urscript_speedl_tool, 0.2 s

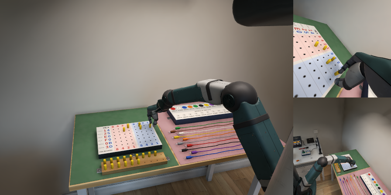R 48 621 920, -1 100 2, -50 -3 86, 8, tips 15 29 124, 16 62 124, 6 43 70. Camera 692, 1 45 89, 100 -3 0

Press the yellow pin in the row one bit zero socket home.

speedl(in_tool([-0.001, -0.003, 0.031, 0.01, -0.01, 0.02]), a=5)
rq_move(229)
set_thumb([0.000, 0.000, 0.000])
set_index([0.000, 0.000, 0.000])
set_middle([-0.001, 0.000, 0.007])
